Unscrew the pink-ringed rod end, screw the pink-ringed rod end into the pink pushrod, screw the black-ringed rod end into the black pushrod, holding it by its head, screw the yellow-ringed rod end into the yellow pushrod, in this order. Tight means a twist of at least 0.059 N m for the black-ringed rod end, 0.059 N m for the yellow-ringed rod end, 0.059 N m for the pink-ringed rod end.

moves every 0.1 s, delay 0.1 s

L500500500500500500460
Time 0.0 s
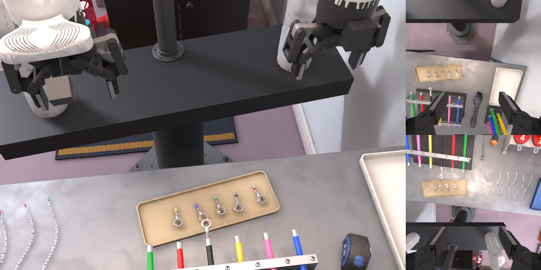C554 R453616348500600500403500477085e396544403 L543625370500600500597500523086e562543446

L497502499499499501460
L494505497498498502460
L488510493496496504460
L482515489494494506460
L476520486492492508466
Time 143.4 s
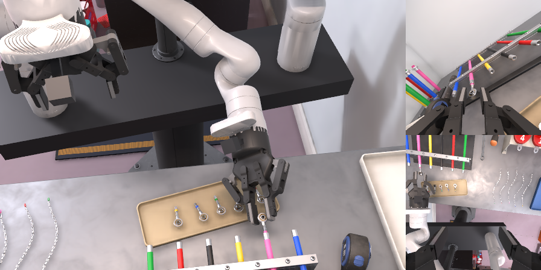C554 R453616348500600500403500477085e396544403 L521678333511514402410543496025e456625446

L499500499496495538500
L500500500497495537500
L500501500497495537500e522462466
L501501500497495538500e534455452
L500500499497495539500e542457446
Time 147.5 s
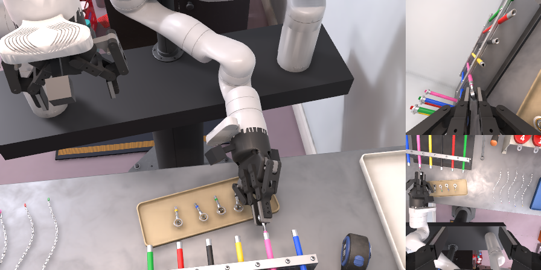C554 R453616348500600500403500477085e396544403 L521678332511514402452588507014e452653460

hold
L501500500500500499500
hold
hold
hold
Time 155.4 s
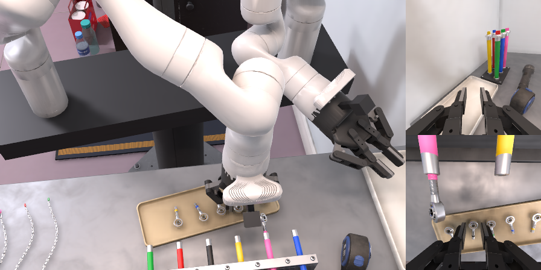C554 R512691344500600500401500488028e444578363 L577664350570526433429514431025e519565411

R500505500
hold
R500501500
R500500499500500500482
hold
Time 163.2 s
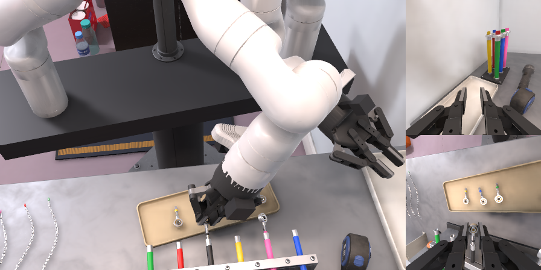C554 R497676331463592491592538512017e469582387 L577664350570526433429514431025e519565411

R500500499500500497500
R500500499501500493500
R499500499501500490500
R499500499501500489500
R499500499500500489500
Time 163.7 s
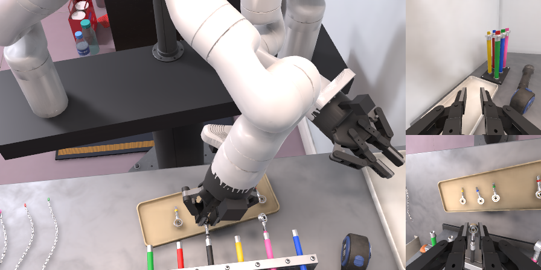C554 R497676331477597493596524513017e461574387 L577664350570526433429514431025e519565411

R499500499500500489500
R499500499501500489500
R499500499502501489500
R499500499501501489500
R499500499501500489500
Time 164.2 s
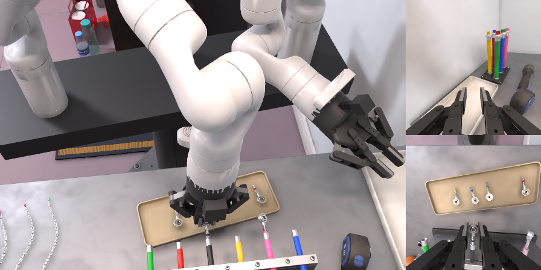C554 R496676330499600495599502513017e448564386 L577664350570526433429514431025e519565411

R499500499501500489500
R499500499501501489500
R499501499501501489500
R500501499501500489500
R500501499501500489500
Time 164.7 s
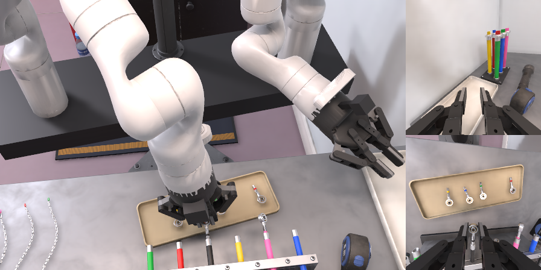C554 R496676330521598498597479513017e435558384 L577664350570526433429514431025e519565411

R500501499501501489500
R500501500501501489500
R500501500501500489500
R500501500502500489500
R500501500502501489500
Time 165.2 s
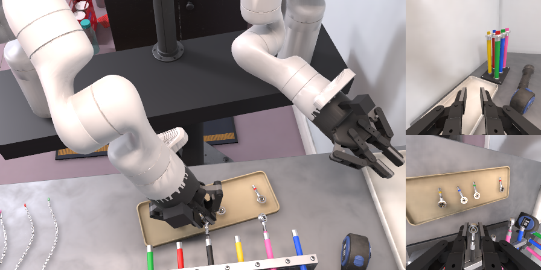C554 R495676330542591500590458513017e422556379 L577664350570526433429514431025e519565411

R500501500501501490500
R500500500501500494500
R501500500501500498500
hold
hold
R501500501
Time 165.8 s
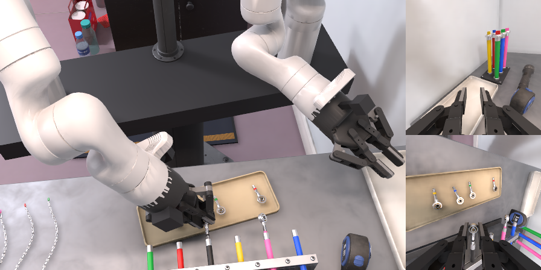C554 R495676330551586501585449512017e415557375 L577664350570526433429514431025e519565411

R501500503
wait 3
R501500502
R501500501501500500510
hold
hold
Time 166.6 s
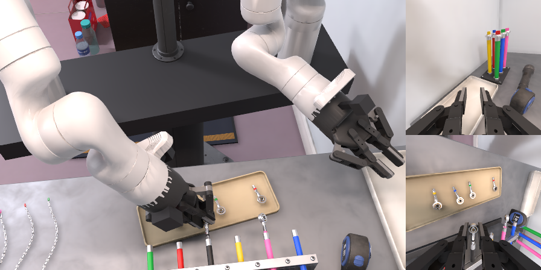C554 R495676330551586501585449511017e415557375 L577664350570526433429514431025e519565411

hold
hold
R499501499
hold
hold
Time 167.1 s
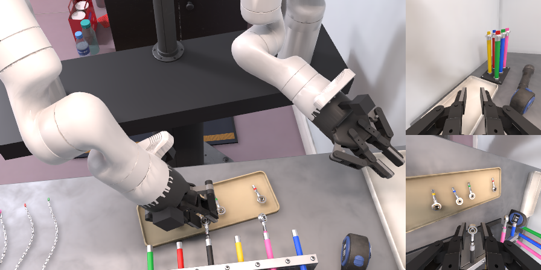C554 R495677330551586501585449511027e416557375 L577664350570526433429514431025e519565411

hold
R499498500 L495501500499501501500
R497495500 L489501499498501503500
R494490500499499500500 L479502498496502507500
R491487500499497501500 L469503496494504510500
R487482502498493502500 L460503496493505512500
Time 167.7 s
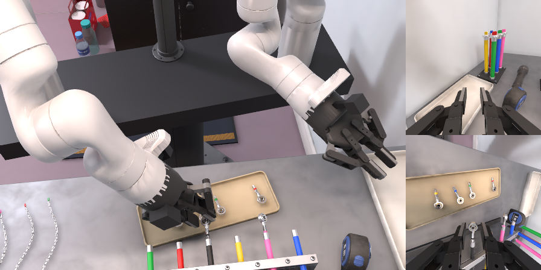C554 R493674330551586501585449513027e414555378 L570664349566527430426505433025e517564413

R484478502497490503500 L458503496492505514500
R482477503497487503500 L455504496492506515500
R481479502497485504500 L456504495491506515500
R478483501496483504500 L454503495491506515500
R479487501495482504500 L454504495492506515500
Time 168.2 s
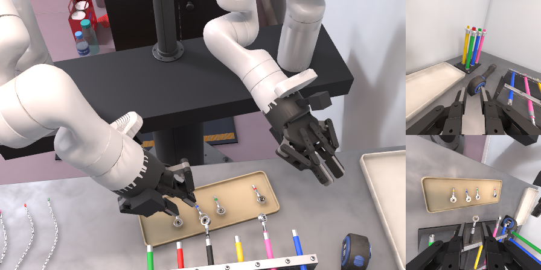C554 R484662331545589506582455535027e409552383 L546666346550530419422474443025e512564418

R478492499496482504500 L454504495491506515500e489507499
R479495498496482504500 L455504496491506515500
R478498497496483505500 L455504495491506515500
R480497498496483504500 L455504495492506514500
R480497497495483504500 L456504496492506514500
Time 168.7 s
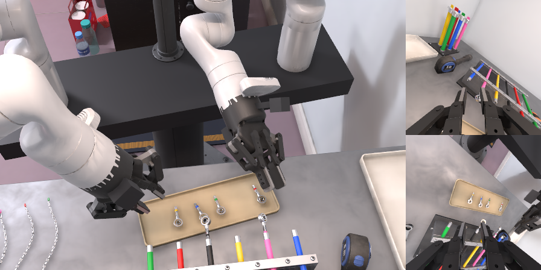C554 R471658331535593512568466565027e406552383 L521668343532527409429444458025e504569417

R478497497495483504500 L455503496491506515500
R479497498496483504500 L460506495491506514500
R479496497496483505500 L463508494492506513500
R479497497496483505500 L473513493493505512500
R479497497496483504500 L483515492494504509500
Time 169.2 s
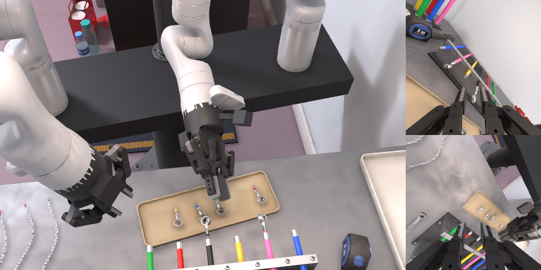C554 R460656329524596513545477586027e404551383 L498672340516518403444421476025e493580414

R479497497495483504500 L494515489496503506500
R479496497495483504500 L499511487497502504500
R478496498496483505500 L502507486
R477496497495483505500 L501504488
R479496497495483504500 L502502492
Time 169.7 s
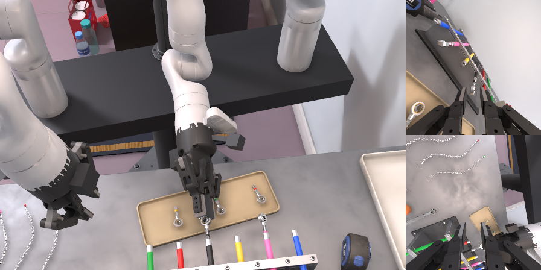C554 R447654327513599510515488598027e401550385 L496678333511513402450415483025e491589408

R479497497496483504500 L502501496
R479497497496483504500 L500500498
R479495497495484504500
R481496498496485504500
R485498499497488504500
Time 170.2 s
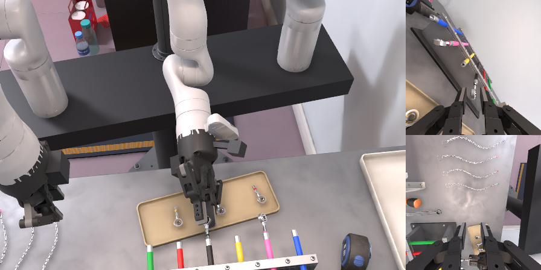C554 R436652325504600503483498599027e398548389 L496678331511514402450415483025e491589407

R489499498497492503500
R494498499498495501500
R497499499
hold
hold
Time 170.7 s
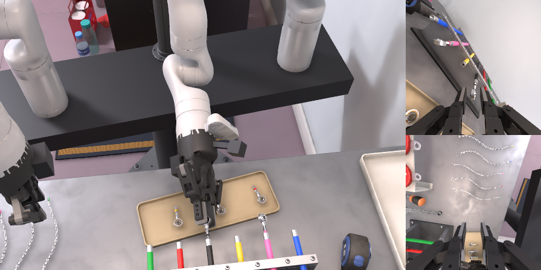C554 R431651324500600500472500596027e397547391 L496678331511514402450415483025e491589407

hold
L500500500500500500484
hold
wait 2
R500500500500499500500
hold
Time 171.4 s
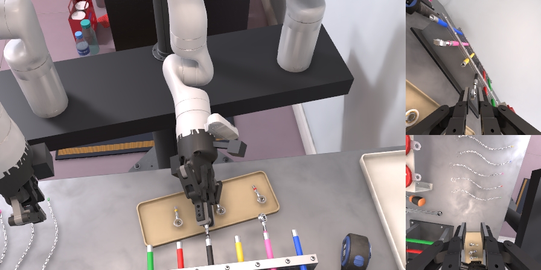C554 R432651324500600500472500596027e397547391 L496678331511514402450415483009e491589407

L500500500501502492497e493499509
L500500500502504476500e477500531
L500501500503505466500e465504547
L500501500504505463500e462509554
L500501500504505462500e462516556
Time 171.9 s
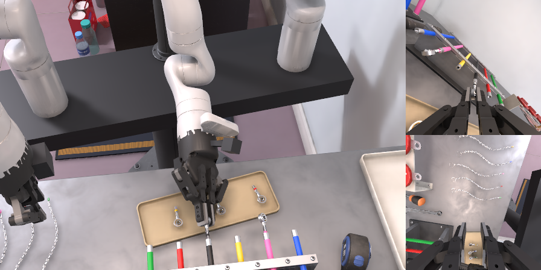C554 R431651324500600500471500596027e397548391 L496678331510514401421441484009e478590425

L500501500503504465500e466522552
L500500500502504469500e472523544
L500500500502504471500e482519531
L500500500503504471500e489513519
L500500500503504471500
